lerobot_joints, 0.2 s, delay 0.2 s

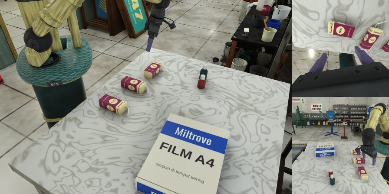R joints -73 43 25 84 -12 69 29, 61 506 159, -9 -23 -97, 94 -34 0, 88. Torso joints 741. Camera 1076 218 679, -75 20 -63, 26 97 0
{"j1.pos": -72.8, "j2.pos": 42.6, "j3.pos": 25.1, "j4.pos": 84.5, "j5.pos": -11.6, "j6.pos": 69.5, "j7.pos": 28.9, "grip.pos": 80, "t1.pos": 741.2}

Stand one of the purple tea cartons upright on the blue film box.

{"j1.pos": -76.6, "j2.pos": 52.1, "j3.pos": 27.4, "j4.pos": 73.1, "j5.pos": -21.1, "j6.pos": 79.9, "j7.pos": 9.5, "grip.pos": 80, "t1.pos": 741.2}
